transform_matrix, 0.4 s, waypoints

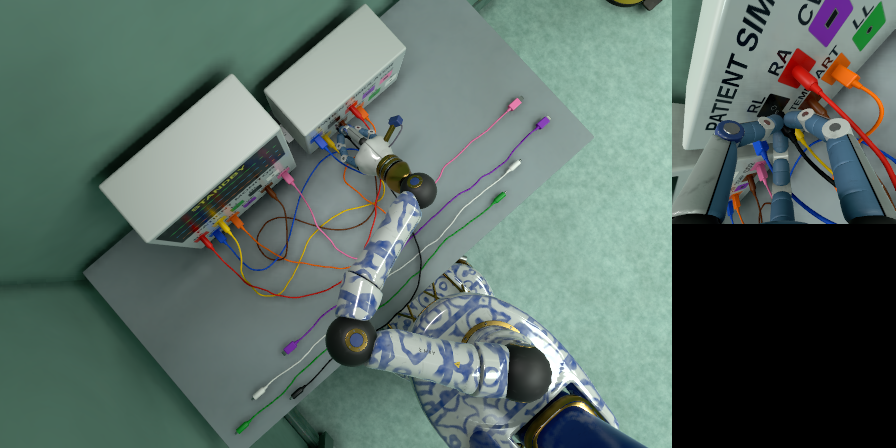R 664 -85 118, 84 3 -54, -54 -2 -84, 6, tips 0 -9 145, 11 2 144, -12 3 144. Base. Camera 454 126 1274, 6 -5 -100, -66 -75 0
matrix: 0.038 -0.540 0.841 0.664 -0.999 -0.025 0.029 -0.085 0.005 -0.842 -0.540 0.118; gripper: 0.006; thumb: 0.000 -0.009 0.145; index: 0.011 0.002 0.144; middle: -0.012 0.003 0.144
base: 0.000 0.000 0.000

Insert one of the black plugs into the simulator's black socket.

matrix: 0.038 -0.539 0.841 0.674 -0.999 -0.025 0.030 -0.085 0.005 -0.842 -0.540 0.119; gripper: 0.000; thumb: 0.000 -0.007 0.144; index: -0.007 -0.003 0.134; middle: 0.004 -0.002 0.134
